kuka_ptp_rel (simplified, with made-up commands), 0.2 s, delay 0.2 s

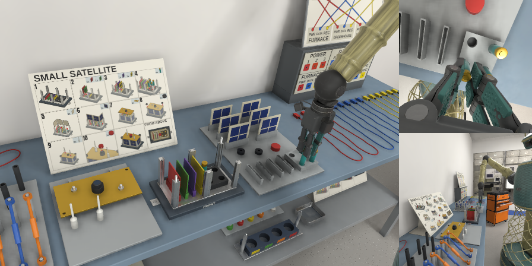R joints 149 44 0 137 -87 -36 87, 476 -352 889, 1 1 -100, -46 -89 -1, 14. Torso joints 657. Camera 333 580 1518, 42 -70 -57, -82 -56 9

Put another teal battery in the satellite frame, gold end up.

PTP_REL {A1 6.23, A2 0.57, A3 0.15, A4 0.44, A5 6.76, A6 -4.13, A7 -4.97}
GRIP(0.0)
